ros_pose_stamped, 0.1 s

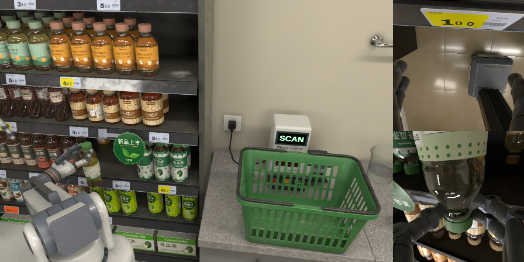R 532 37 205, 92 -38 11, 38 93 0, 29, tips 0 -23 145, 12 23 147, -12 24 146. L 532 415 239, 0 0 -100, 0 -100 0, 126, tips 0 75 145, 12 -74 147, -12 -74 147. Camera -427 -553 915, 85 13 -52, 15 -99 -1
right_pose: {position: {x: 0.5325, y: 0.0367, z: 0.2047}, orientation: {x: 0.129, y: 0.656, z: -0.144, w: 0.730}}
right_gripper: {position: 0.0288}
right_thumb: {thumb_x: 0.0000, thumb_y: -0.0227, thumb_z: 0.1445}
right_index: {index_x: 0.0115, index_y: 0.0226, index_z: 0.1465}
right_middle: {middle_x: -0.0115, middle_y: 0.0239, middle_z: 0.1462}
left_pose: {position: {x: 0.5317, y: 0.4152, z: 0.2390}, orientation: {x: 1.000, y: 0.000, z: -0.001, w: 0.000}}
left_gripper: {position: 0.1261}
left_thumb: {thumb_x: 0.0000, thumb_y: 0.0752, thumb_z: 0.1454}
left_index: {index_x: 0.0115, index_y: -0.0741, index_z: 0.1465}
left_middle: {middle_x: -0.0115, middle_y: -0.0741, middle_z: 0.1465}

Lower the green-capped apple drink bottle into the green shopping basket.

right_pose: {position: {x: 0.5089, y: 0.0183, z: 0.2161}, orientation: {x: 0.182, y: 0.656, z: -0.194, w: 0.707}}
right_gripper: {position: 0.0140}
right_thumb: {thumb_x: 0.0000, thumb_y: -0.0099, thumb_z: 0.1404}
right_index: {index_x: 0.0115, index_y: 0.0143, index_z: 0.1436}
right_middle: {middle_x: -0.0115, middle_y: 0.0120, middle_z: 0.1431}
left_pose: {position: {x: 0.5316, y: 0.4152, z: 0.2391}, orientation: {x: 1.000, y: 0.000, z: 0.000, w: 0.000}}
